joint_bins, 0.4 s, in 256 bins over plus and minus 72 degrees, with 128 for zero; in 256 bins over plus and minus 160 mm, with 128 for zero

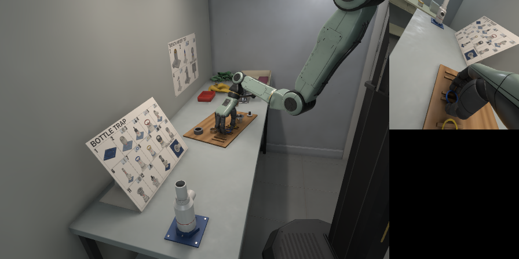R joints 54 17 83 37 -101 -88, 450 -307 32, 0 0 -100, 76 65 0, 36, tips 19 28 149, 31 83 150, 8 83 150, -13 48 80. Torso joints 735. Base. Camera 487 779 617, 11 -88 -47, -99 -7 -10

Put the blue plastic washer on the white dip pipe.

128 129 134 129 123 132 41 128 132 127 127 126 127 128 127 127 128 128 125 128 128 128 128
